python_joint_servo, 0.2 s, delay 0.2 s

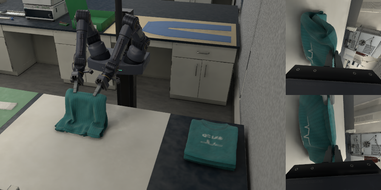R joints -30 55 -27 97 -3 -26 -79, 671 -63 186, 85 20 -49, 50 0 87, 7. L joints -18 51 -12 97 4 -25 82, 672 71 185, 84 -22 -49, 50 -1 87, 5. Torso joints 572. Base. Camera 2052 734 1128, -82 -21 -53, -25 97 0
right.servo_j([-0.520, 0.958, -0.466, 1.702, -0.057, -0.450, -1.374])
right.gripper.move(0.007)
left.servo_j([-0.311, 0.896, -0.206, 1.699, 0.073, -0.440, 1.427])
left.gripper.move(0.005)
torso.move(0.572)
base.move(0.000, 0.000, 0.000)

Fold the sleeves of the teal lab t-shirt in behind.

right.servo_j([-0.539, 0.996, -0.475, 1.810, -0.024, -0.587, -1.377])
right.gripper.move(0.006)
left.servo_j([-0.295, 0.923, -0.190, 1.810, 0.065, -0.581, 1.429])
left.gripper.move(0.000)
